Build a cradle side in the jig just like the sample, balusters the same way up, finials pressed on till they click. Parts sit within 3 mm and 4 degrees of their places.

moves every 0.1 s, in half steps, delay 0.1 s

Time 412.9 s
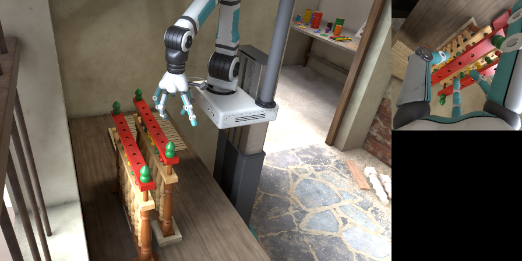C532 R496628490497600498406497465059t500462646i613463629m522531646r478530646l388464629e541527576

R586496537502496496500
R567498531501496498500
R543498521501496498500
R521498512
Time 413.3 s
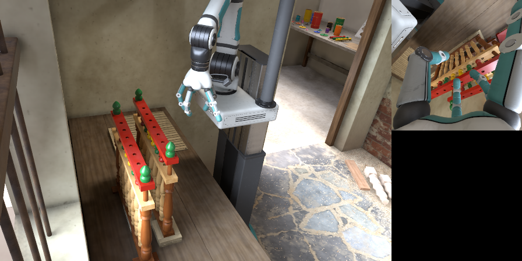C532 R514627498498600500407498462060t500462646i613463629m522531647r478531647l387464629e546527588

R506498505
hold
hold
hold
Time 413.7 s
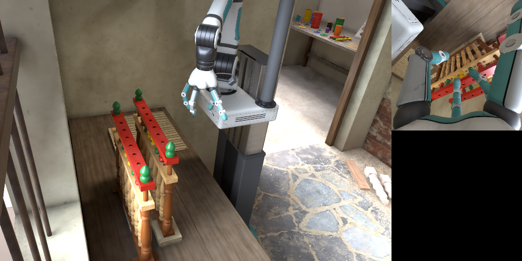C532 R517627499499600500408499461060t500462646i613463629m522531647r478531647l387464629e546528590

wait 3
R497500501
hold
R499500502
hold
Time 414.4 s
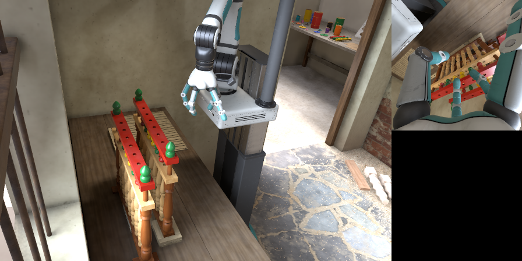C532 R517627499499600500408499461060t500462646i613463629m522531647r478531647l387464629e546528590

hold
hold
hold
hold
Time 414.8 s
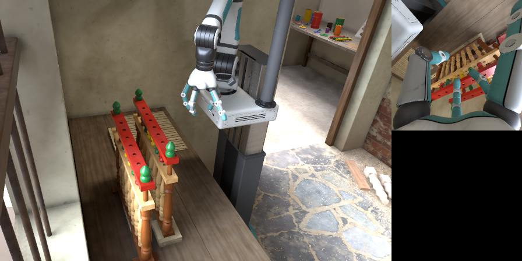C532 R517627499499600500408499461060t500462646i613463629m522531647r478531647l387464629e546528590

hold
hold
hold
hold
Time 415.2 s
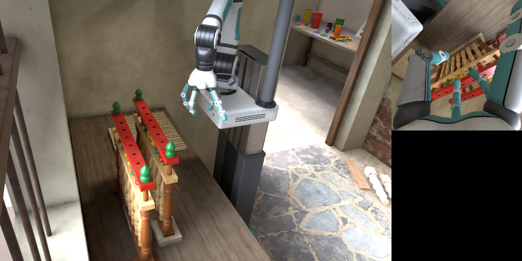C532 R517627499499600500408499461060t500462646i613463629m522531647r478531647l387464629e546528590

done
